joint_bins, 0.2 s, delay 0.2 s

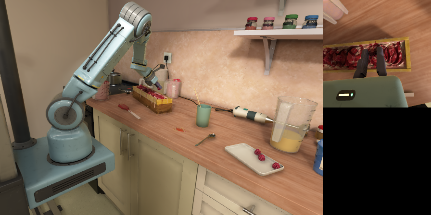R joints 24 35 57 114 -116 56 -87, 621 100 1050, 71 -15 -69, -20 -98 1, 19. Torso joints 531. Base. Camera -147 -660 1269, 69 66 -31, 70 -71 5

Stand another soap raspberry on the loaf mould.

118 136 127 122 123 129 126 55 129 128 128 128
